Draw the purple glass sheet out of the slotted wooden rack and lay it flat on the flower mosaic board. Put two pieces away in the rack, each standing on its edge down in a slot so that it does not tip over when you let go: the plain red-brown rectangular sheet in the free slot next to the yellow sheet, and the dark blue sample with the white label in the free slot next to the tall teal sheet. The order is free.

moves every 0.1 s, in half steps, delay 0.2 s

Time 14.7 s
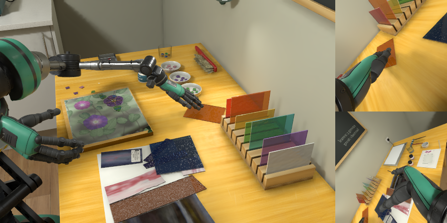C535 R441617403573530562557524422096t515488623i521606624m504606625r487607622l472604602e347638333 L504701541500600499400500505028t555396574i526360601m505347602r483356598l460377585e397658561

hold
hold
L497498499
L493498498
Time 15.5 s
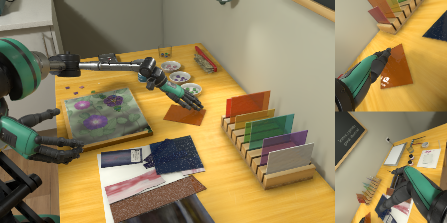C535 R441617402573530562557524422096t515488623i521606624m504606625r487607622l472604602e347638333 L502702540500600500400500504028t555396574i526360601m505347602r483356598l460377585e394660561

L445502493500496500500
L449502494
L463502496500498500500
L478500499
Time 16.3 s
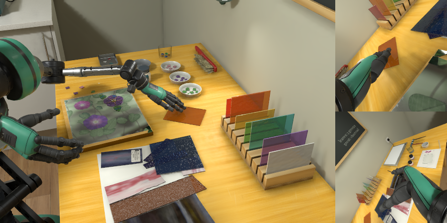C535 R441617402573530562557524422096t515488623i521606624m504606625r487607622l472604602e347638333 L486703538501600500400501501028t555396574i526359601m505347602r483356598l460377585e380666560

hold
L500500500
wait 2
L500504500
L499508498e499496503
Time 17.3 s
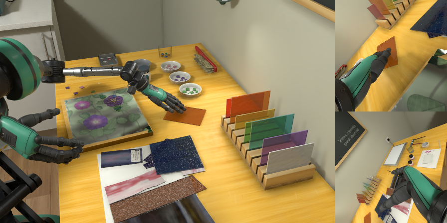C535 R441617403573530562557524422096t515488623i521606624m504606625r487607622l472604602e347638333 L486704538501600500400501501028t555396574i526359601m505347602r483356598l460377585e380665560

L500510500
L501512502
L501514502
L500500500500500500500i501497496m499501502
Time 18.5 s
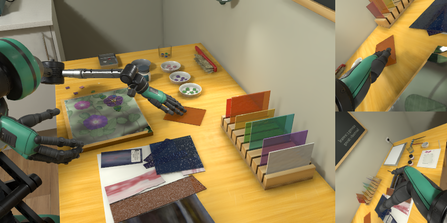C535 R441617402573530562557524422096t515488623i521606624m504606625r487607622l472604602e347638333 L486707538502600500400502501030t555396574i527359600m504345600r483356598l460377585e379666560

L498508501i500498497m500504504
L498508501m500504505
L500510500i500497496m500504505
L498510501499498504500
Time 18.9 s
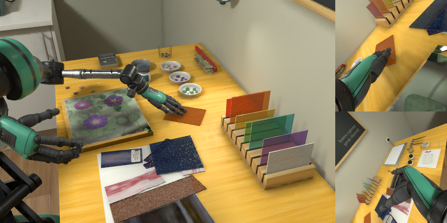C535 R441617402573530562557524422096t515488623i521606624m504606625r487607622l472604602e347638333 L486707538502600500400502501030t555396574i527358599m504345600r483356598l460377585e379666560

L497512499i500497495m500505506
L497512497500496506500i500498495m500506507
L494512494500492506500i501498495r500501501
L491512492500490506500i501497494m500508508
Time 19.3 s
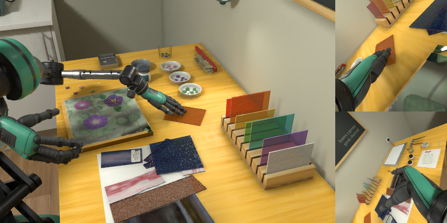C535 R440617402573530562557524422096t515488623i521606624m504606625r487607622l472604602e347638333 L486708538503600500400503499032t555396574i526356596m504344599r483355597l460377585e379667559

L488512489500486506500i500500501m500508509
L487510485498482507500i500501502m500509510r499501502
L484512482498480507500i500502504m499510512
L481512481500480506500i500502502m499509510
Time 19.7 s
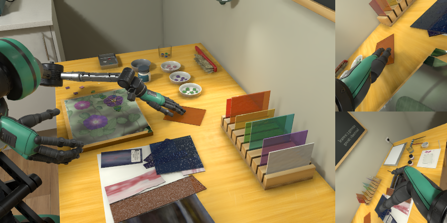C535 R441617402573530562557524422096t515488623i521606624m504606625r487607622l472604602e347638333 L485708535503600500401503489033t555396574i527355594m505343597r483354596l460377585e378669558

L481512481498478507500i500501501m499510511r500503503
L481512481498476507500i500502502m499511513r500502503
L481514481498476507500m499511512r500503503
L480514479498478507500i499502502m499512513r500503504
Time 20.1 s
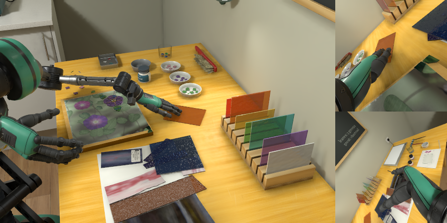C535 R441617402573530562557524422096t515488623i521606624m504606625r487607622l472604602e347638333 L482708532504600501403504476032t555396574i527356595m505343597r482354596l460377585e377671557

L480514479497478509500i499502503m498514515r500502502
L480514479497476509500r500503503
L479514480496476508500i500502503m498515515r500502502
L479516480496476508500m498516516r501503504
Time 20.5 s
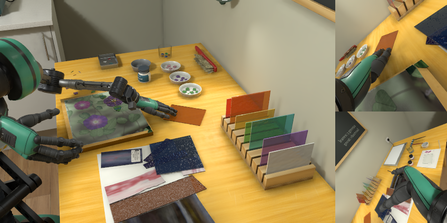C535 R441617402573530562557524422096t515488623i521606624m504606625r487607622l472604602e347638333 L479708527504600502408504461032t555396574i527356596m505343598r482354596l460377585e378673555

L481516481495478510500m498516516
L481514481495480510500r500501501
L482514485495482510500m497517517r500502501
L485516488495484510500m497518517r500500499
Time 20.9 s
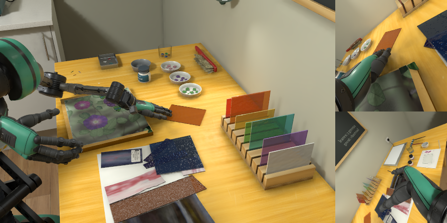C535 R441617402573530562557524422096t515488623i521606624m504606625r487607622l472604602e347638333 L476709523504600503416505445031t555396574i527356597m505344598r483356599l460377585e380676552

L489516491m497519518
L492514496494494508500i499502502
L493516498m497520518r500499499
Lm497520518
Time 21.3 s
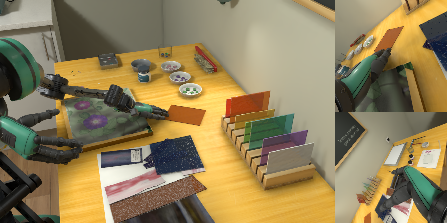C535 R441617402573530562557524422096t515488623i521606624m504606625r487607622l472604602e347638333 L474708521504600504420506440031t555396574i527357597m505345600r483356598l460377585e382677551

L494516500m496520518
hold
Li500500501m496521519
L494512500
L494508500
L497494499i499503503m496521519
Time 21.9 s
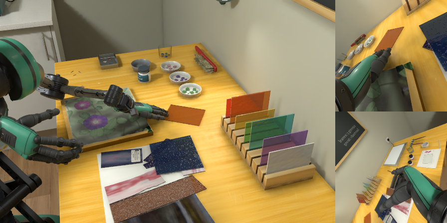C535 R441617402573530562557524422096t515488623i521606624m504606625r487607622l472604602e347638333 L474708521504600504420506440030t555396574i527357598m505346601r483356598l460377585e382677551

L504478499492502509500i500500499
L523464492494512508500i500499498m498518515
L546456485496522506500m499512509
L563454481494530502500
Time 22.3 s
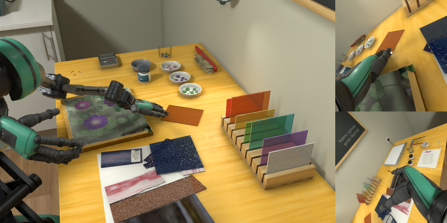C535 R441617403573530562557524422096t515488623i521606624m504606625r487607622l472604602e347638333 L475704521502600503419503441024t555396574i526359599m501357612r483356598l460377585e383677551

L571454479496532499500m503487489e561472505
L554466484497524499500m503483486
L529482492499514498500m503485486
L509494497m501492492
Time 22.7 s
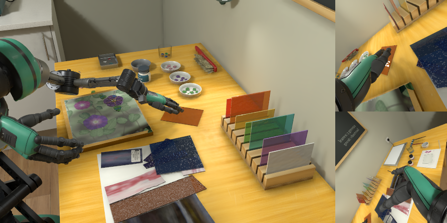C535 R441617402573530562557524422096t515488623i521606624m504606625r487607622l472604602e347638333 L489694516501600500408501461025t555396574i526357597m503355610r483356598l460377585e398672552

hold
Lm500498498
L500500500
hold
Lt509506503i498503504m500506506r500501501
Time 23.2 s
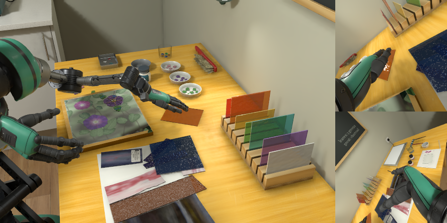C535 R441617403573530562557524422096t515488623i521606624m504606625r487607622l472604602e347638333 L491694516502600500407501463030t555396574i526357597m504347602r483356598l460377585e398671552

Lt523529519i495514514m499539523r501521516l500506506
Lt517559537i491526521m500587512r503566521l505536519
Lt485584546i491527519m502597475r506596490l514573505
Lt446587533i494524513m503567454r506579454l517575473
Lt448560515r504539453l509546460
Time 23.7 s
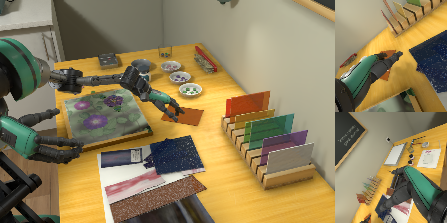C535 R441617403573530562557524422096t515488623i521606624m504606625r487607622l472604602e347638333 L491694516502600500407501463026t577435600i519375614m503412624r485400620l464399600e398671552

Lt464531500l507513468
Lt485513497m500502493r501501493
Lt492506498m500501495r500500495l502500495
Lt496495500i500511502m500500496l501500498
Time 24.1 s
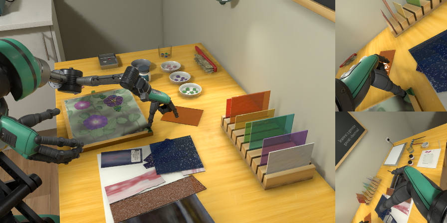C535 R441617402573530562557524422096t515488623i521606624m504606625r487607622l472604602e347638333 L491694516502600500407501463068t521508625i515394623m506456579r490460571l478461563e398671552

L505498503501502502500t498487501i500517501
L513498506499506503500t499485500i500517496
L524500515499512503500t500488494i500514488
L537498522501518502500t500489487i501512484
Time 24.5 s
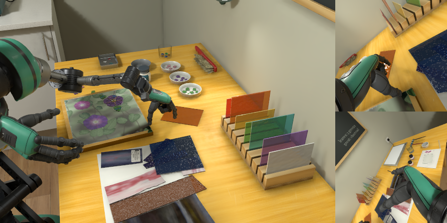C535 R441617402573530562557524422096t515488623i521606624m504606625r487607622l472604602e347638333 L492693516500600500406500465051t516499624i515410624m506456574r490460567l479461560e399671552

L544498525501522502500t500489484i501511488
L547498527499524504500t500490488i500505494
L549498528499524504500i500503498
L549496528499524503500i500503500
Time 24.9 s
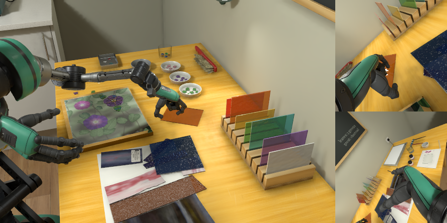C535 R441617403573530562557524422096t515488623i521606624m504606625r487607622l472604602e347638333 L501693522497600500402497480030t516485609i516425608m506456574r490460567l479461560e404667552

L549498528501526502500t501496499
L549498528501526502500t500497499i500502499r500500499
L549498528499524503500t500500499i500501500
L549498528499524503500t500501500i500501500
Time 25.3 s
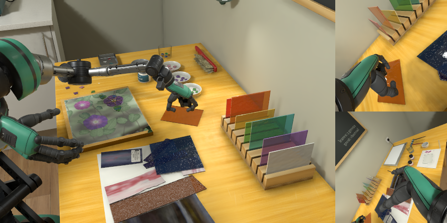C535 R441617402573530562557524422096t515488623i521606624m504606625r487607622l472604602e347638333 L512693528494600501400494499023t516480607i517427608m506456574r490460567l479461560e411661552

L549498528501524502500t500499500i500503500m500500499r500499499l500499499
L549496528501524502500t501495499i501505498m500500497r500500497l500500497
L549496528501524502500t501499500i500499500m500500501r500499500l500500501
L549498526501522502500m500500501r500500501l500500501
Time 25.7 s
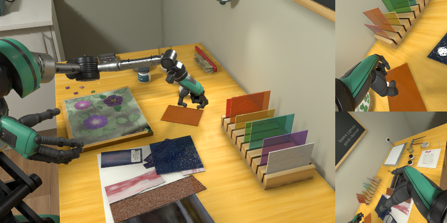C535 R441617403573530562557524422096t515488623i521606624m504606625r487607622l472604602e347638333 L522693534491600502402491517021t516479606i517430607m506456573r490460565l479461558e420655548

L541502522501520502500
L531506517501516502500
L518512509500510500500
L505516503
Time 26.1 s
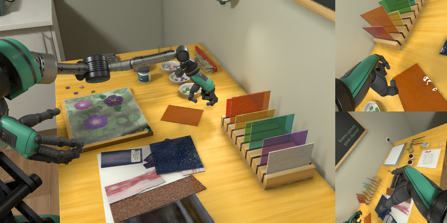C535 R441617403573530562557524422096t515488623i521606624m504606625r487607622l472604602e347638333 L530693539489599503405489530022t517479606i517428608m506456574r490460566l479461559e429652540

L499520503
L498522501
L497522499
L497520499
